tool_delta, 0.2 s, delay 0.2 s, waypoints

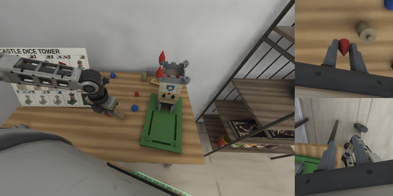R 399 286 57, 0 100 0, 27 0 -96, 33. L -180 457 258, 0 100 1, 95 0 -32, 23. Base. Head 20 53. Camera 527, 0 79 61, 100 0 0

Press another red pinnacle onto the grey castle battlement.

R500500500 L506555416500500500477 B500500500 E499500
